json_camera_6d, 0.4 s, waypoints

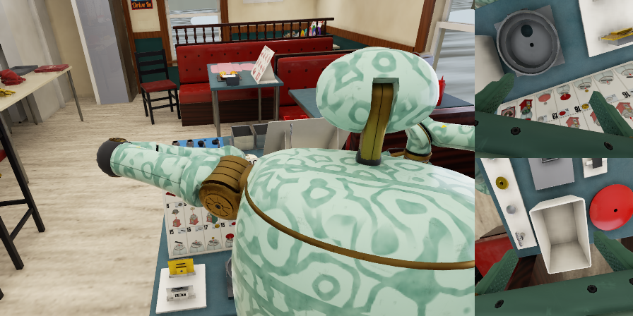R 516 114 976, 3 89 46, -12 -45 88, 110. L -14 196 959, 2 91 42, -91 -15 37, 110. Base. Camera 778, -4 -89 -46
{"right": {"position": [0.516, 0.114, 0.976], "rotation": [-0.992, 0.085, -0.093, -0.122, -0.452, 0.883], "gripper": 0.110}, "left": {"position": [-0.014, 0.196, 0.959], "rotation": [-0.405, 0.395, -0.824, -0.914, -0.155, 0.375], "gripper": 0.110}, "base": [0.000, 0.000, 0.000]}

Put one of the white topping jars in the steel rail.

{"right": {"position": [0.542, 0.115, 0.995], "rotation": [-0.992, 0.089, -0.091, -0.122, -0.456, 0.882], "gripper": 0.110}, "left": {"position": [-0.014, 0.197, 0.959], "rotation": [-0.405, 0.395, -0.825, -0.914, -0.155, 0.375], "gripper": 0.110}, "base": [0.000, 0.000, 0.000]}
